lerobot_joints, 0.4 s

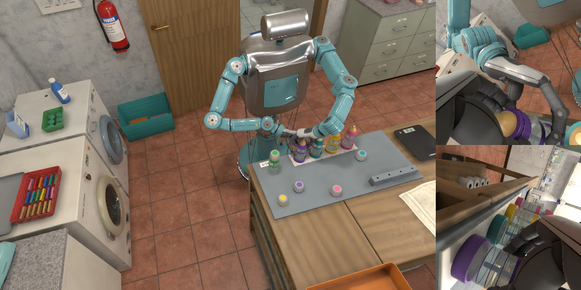R joints 47 41 -70 120 16 -34 -34, 486 -34 935, 87 14 -47, -17 99 -2, 45, tips 15 16 124, 20 76 126, 5 76 125. L joints 88 1 -79 49 114 -89 -84, 490 -33 992, -1 0 -100, 66 75 -1, 41, tips 17 -18 124, 22 -74 125, 4 -74 125. Torso joints 322. Base. Camera 1248 -567 2063, -64 9 -76, 25 96 -9
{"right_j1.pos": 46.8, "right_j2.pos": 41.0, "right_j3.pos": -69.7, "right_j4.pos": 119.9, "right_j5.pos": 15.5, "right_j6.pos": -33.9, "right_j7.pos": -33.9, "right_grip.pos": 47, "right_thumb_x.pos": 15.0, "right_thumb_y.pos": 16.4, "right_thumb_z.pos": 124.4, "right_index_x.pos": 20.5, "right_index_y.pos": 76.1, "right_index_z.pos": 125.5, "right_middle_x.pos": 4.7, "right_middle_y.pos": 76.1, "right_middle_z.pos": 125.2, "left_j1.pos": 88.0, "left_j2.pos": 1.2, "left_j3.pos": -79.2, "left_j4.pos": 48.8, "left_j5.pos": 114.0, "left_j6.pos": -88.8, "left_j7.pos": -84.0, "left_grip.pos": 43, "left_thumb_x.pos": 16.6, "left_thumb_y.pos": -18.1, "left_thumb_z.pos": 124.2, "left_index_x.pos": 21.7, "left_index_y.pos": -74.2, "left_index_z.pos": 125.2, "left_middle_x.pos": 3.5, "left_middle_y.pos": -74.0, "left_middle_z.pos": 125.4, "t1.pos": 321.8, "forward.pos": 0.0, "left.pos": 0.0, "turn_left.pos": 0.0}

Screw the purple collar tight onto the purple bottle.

{"right_j1.pos": 46.9, "right_j2.pos": 41.1, "right_j3.pos": -69.7, "right_j4.pos": 119.9, "right_j5.pos": 15.6, "right_j6.pos": -33.9, "right_j7.pos": -34.0, "right_grip.pos": 31, "right_thumb_x.pos": 15.4, "right_thumb_y.pos": 38.4, "right_thumb_z.pos": 120.3, "right_index_x.pos": 20.0, "right_index_y.pos": 62.2, "right_index_z.pos": 122.8, "right_middle_x.pos": 5.1, "right_middle_y.pos": 69.0, "right_middle_z.pos": 123.4, "left_j1.pos": 88.4, "left_j2.pos": 5.5, "left_j3.pos": -81.1, "left_j4.pos": 56.6, "left_j5.pos": 114.5, "left_j6.pos": -82.1, "left_j7.pos": -75.6, "left_grip.pos": 54, "left_thumb_x.pos": 15.7, "left_thumb_y.pos": -11.9, "left_thumb_z.pos": 124.3, "left_index_x.pos": 21.6, "left_index_y.pos": -81.1, "left_index_z.pos": 125.3, "left_middle_x.pos": 3.6, "left_middle_y.pos": -82.0, "left_middle_z.pos": 125.6, "t1.pos": 321.7, "forward.pos": 0.1, "left.pos": 0.0, "turn_left.pos": 0.0}
